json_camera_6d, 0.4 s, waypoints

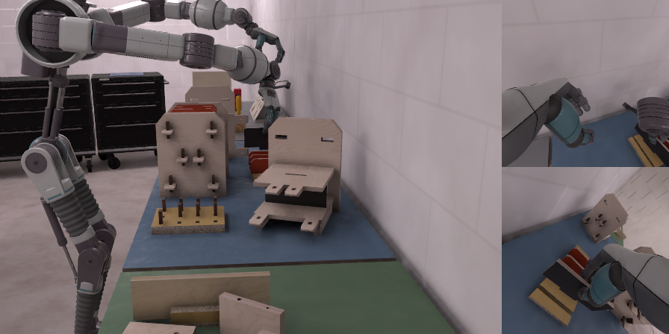R 66 -154 2099, -21 95 23, 17 26 -95, 5, tips 22 45 153, 34 70 154, 10 70 154. L 86 -487 2334, 4 97 -22, -100 3 -5, 42, tips 21 -27 153, 34 -89 154, 9 -89 154. Base. Camera 565, -1 -96 -26
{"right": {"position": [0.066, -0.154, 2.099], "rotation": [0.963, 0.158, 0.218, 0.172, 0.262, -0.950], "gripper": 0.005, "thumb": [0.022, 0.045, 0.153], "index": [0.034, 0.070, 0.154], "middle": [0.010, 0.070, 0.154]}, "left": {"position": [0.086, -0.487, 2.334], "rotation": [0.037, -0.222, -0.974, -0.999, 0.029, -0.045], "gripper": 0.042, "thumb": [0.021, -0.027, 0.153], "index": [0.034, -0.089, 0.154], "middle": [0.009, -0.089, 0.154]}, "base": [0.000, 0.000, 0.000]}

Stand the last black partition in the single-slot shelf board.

{"right": {"position": [0.077, -0.239, 1.982], "rotation": [0.777, 0.117, 0.618, 0.584, 0.232, -0.778], "gripper": 0.000, "thumb": [0.023, 0.057, 0.149], "index": [0.033, 0.066, 0.153], "middle": [0.009, 0.064, 0.152]}, "left": {"position": [0.086, -0.487, 2.334], "rotation": [0.038, -0.221, -0.974, -0.999, 0.030, -0.045], "gripper": 0.041, "thumb": [0.021, -0.027, 0.153], "index": [0.034, -0.089, 0.154], "middle": [0.010, -0.089, 0.155]}, "base": [0.000, 0.000, 0.000]}
